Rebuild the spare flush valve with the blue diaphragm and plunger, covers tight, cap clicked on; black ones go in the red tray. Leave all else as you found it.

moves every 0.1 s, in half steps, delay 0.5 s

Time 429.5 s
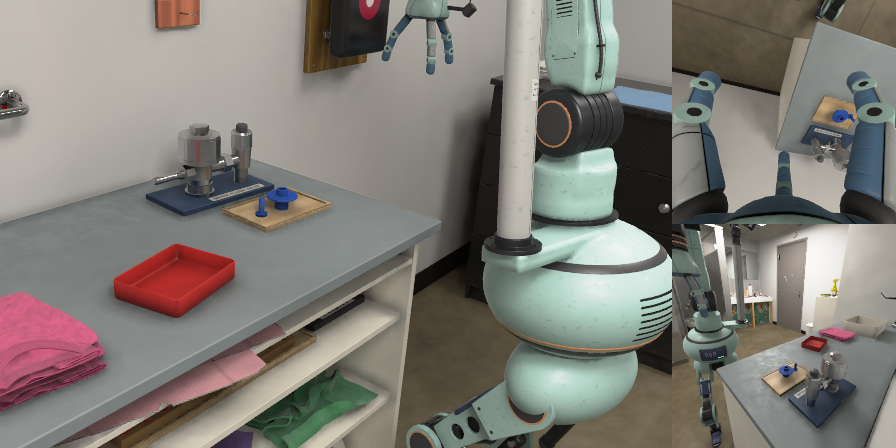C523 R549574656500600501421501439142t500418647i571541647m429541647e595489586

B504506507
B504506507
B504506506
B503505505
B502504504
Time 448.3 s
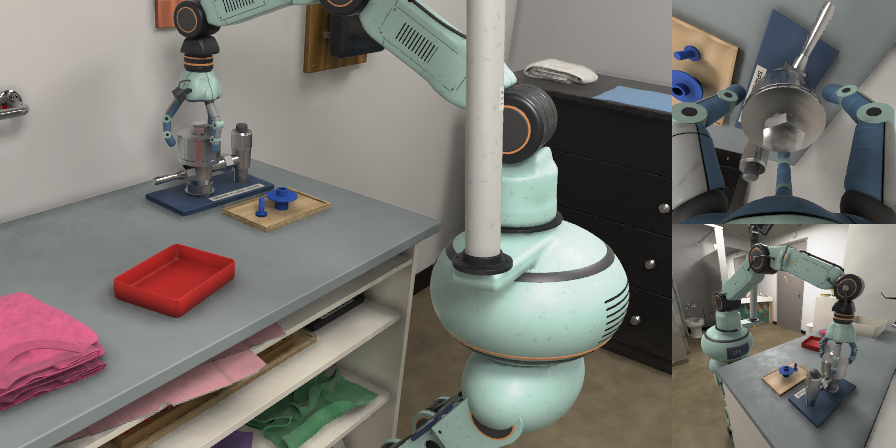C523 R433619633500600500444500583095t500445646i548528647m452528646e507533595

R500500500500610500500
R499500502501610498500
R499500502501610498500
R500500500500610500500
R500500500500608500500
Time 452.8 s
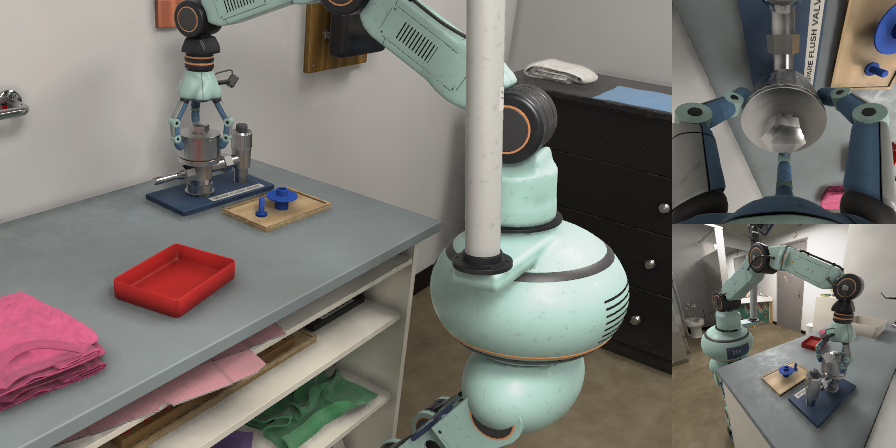C523 R434619634500600500542500409083t500451647i542524647m457526646e508533595

R500500500500608500500t500495500i504503500m495502500
R500500500501610498500t500497500m498501500
R500500500499610497500
R498500499500608500500m500499500
R500500500500610500500
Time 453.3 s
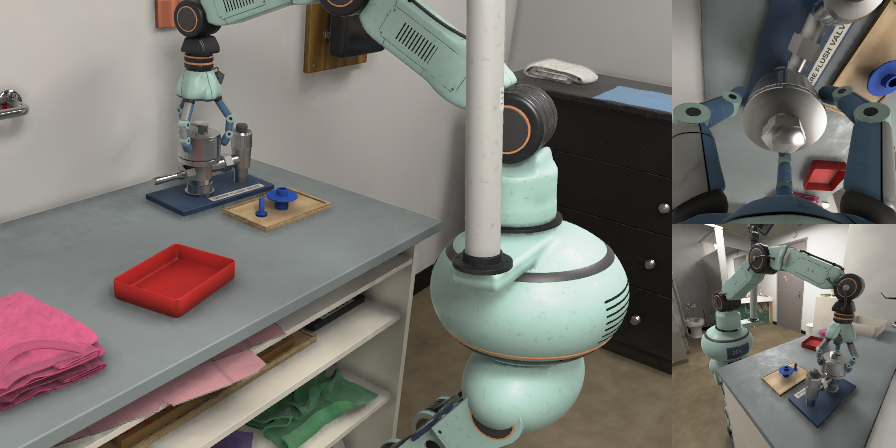C523 R434619634500600500552500415090t500447647i546525647m454527647e508533595

R500500500501608498500
R500500500501610498500
R500502500500610500500
R500500500500610500500
R500500500498610499500
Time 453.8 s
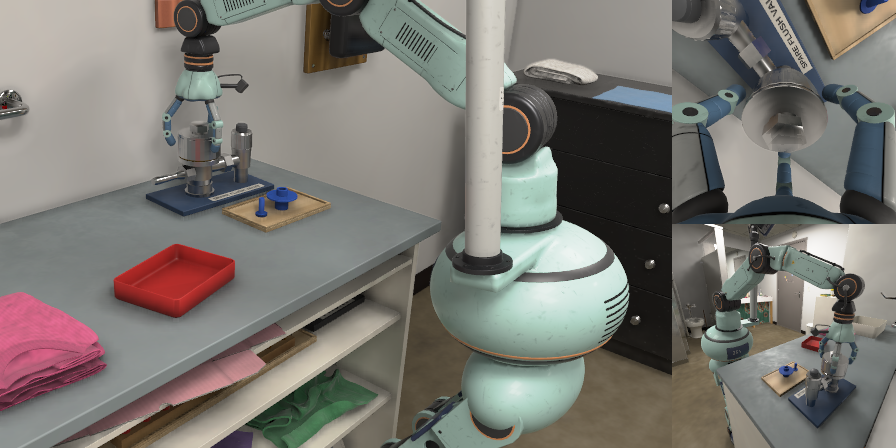C523 R433619633500600500453500412096t500444647i548528647m451528647e508533595

R498500499498610499500
R500500500501610498500
R500500500501610498500
R500500500500610500500m501500500
R500500500500610500500
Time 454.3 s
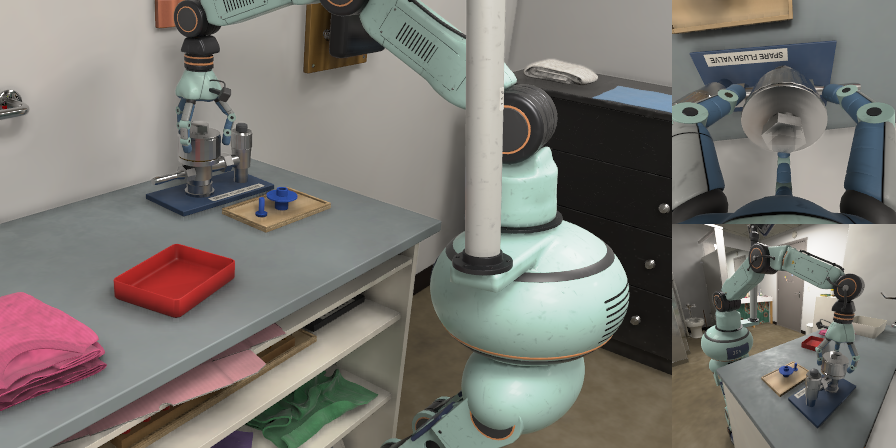C523 R433619633500600500400500494096t500444647i548528647m451528647e508533595

R500500500501610498500
R500500500501610498500
R500500500500610500500
R500500500500608500500
R500500500500608500500
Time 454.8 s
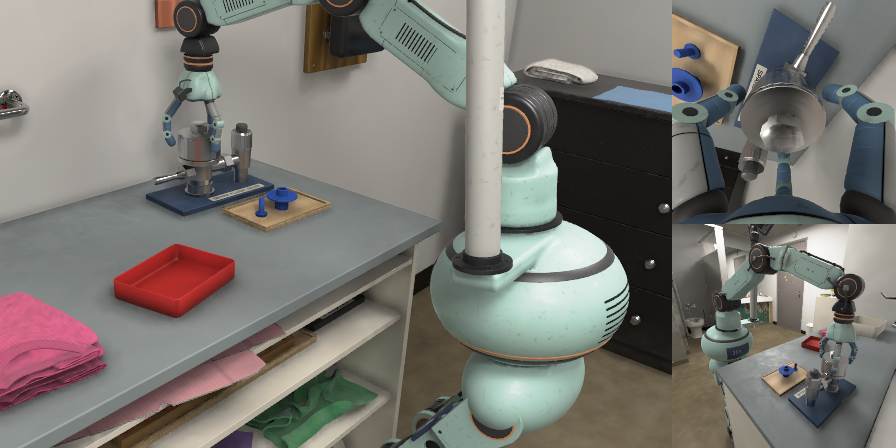C523 R433619633500600500444500583095t500444647i548528647m452528647e508533595

R500500500501610498500
R500500500501610498500
R500500500500610500500
R500500500500612500500
R500500500501610498500
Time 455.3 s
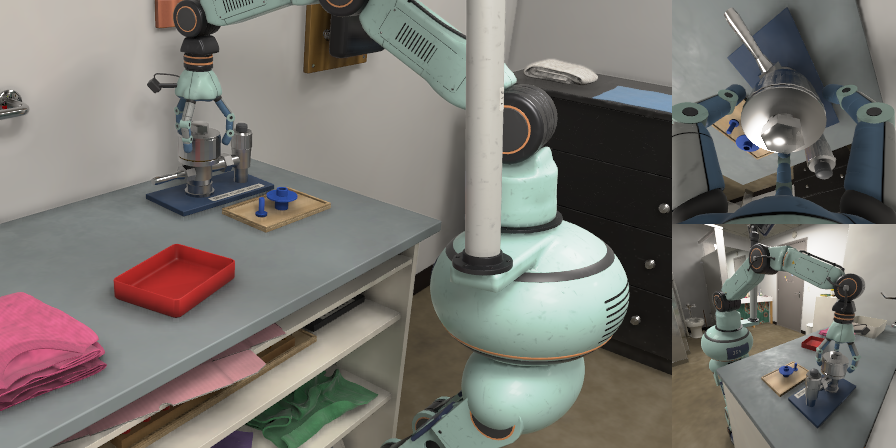C523 R433619633500600500542500591095t500444647i548528647m452528647e507533595

R498500499501604498500t500505500i495497500m505497500
R498500499500570500500t500501500i498499500m502499500
R500500500500536500500t500506500i491495500m509495500
Rt500503500i500501500m504497500
R500500500500502500500t500503500i500501500m499500500
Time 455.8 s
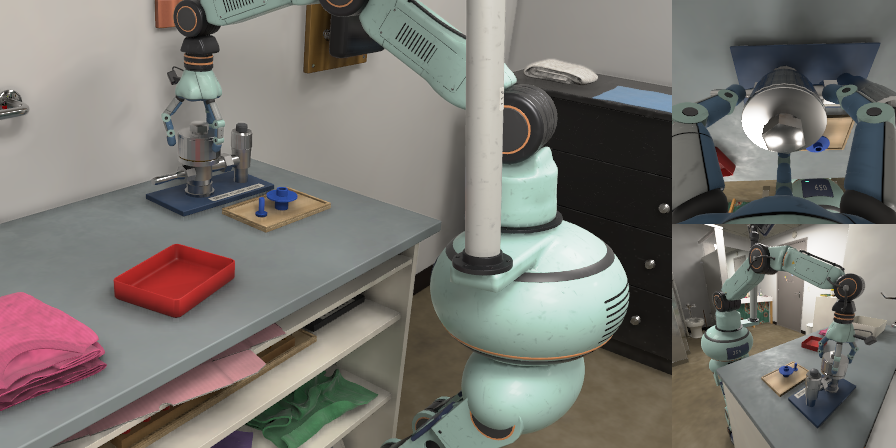C523 R433619633500600500598500520095t500444647i548528647m452528647e507533595

Ri498500500m501499500
Rt500507499i489494499m510494499
R500500500500492500500t500513498i481489497m518489497
R501500498500454500500t500516498i478487496m522487496
R499500497500414500500t500516498i479488496
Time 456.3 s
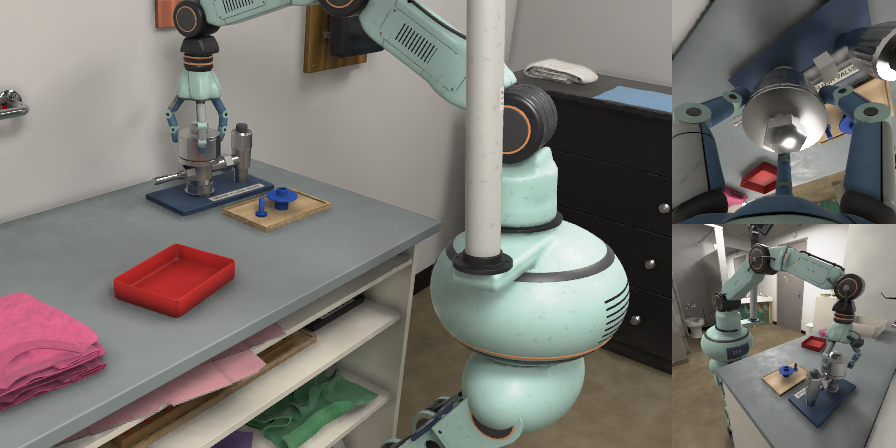C523 R433619633500600500597500476087t500449647i546526647m456526647e507534595

R499498497499394502500m522489496
R501498498499390502500
R501500498499390502500
R501500498500390500500
R503500499499390502500
R503500499499390502500
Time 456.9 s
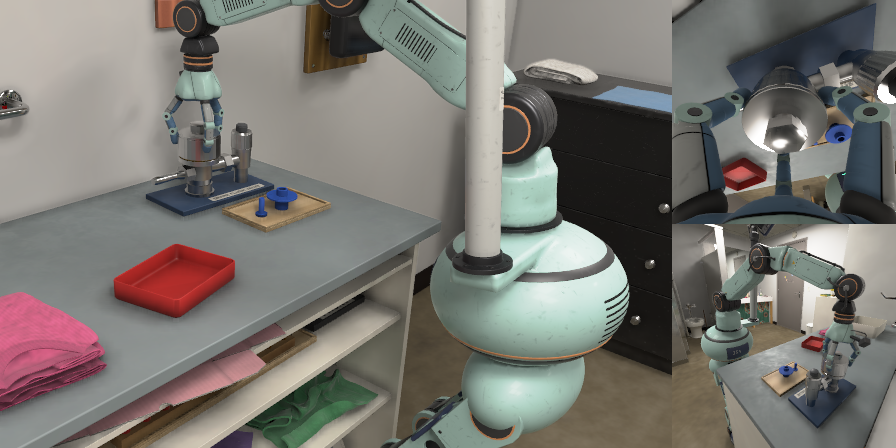C523 R433619633500600500598500519083t500452647i544525647m457524647e507534595

R503500499499390502500
R503498499499390502500
R503500499499390502500
R502500501499388502500
R502500501499390502500
